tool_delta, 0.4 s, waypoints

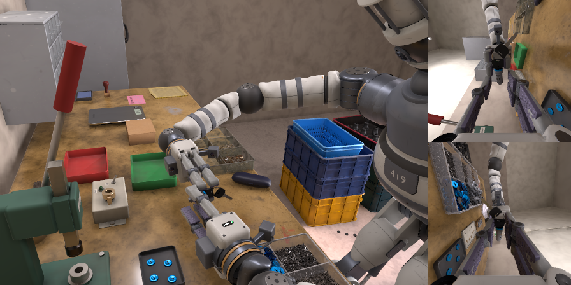R -6 357 519, 40 -1 -92, -10 -100 -3, 21. L -26 361 478, -48 1 88, 5 100 2, 32. Camera 501, 1 44 90, 100 -3 0

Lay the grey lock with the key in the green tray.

R505494479521506491495 L500494451
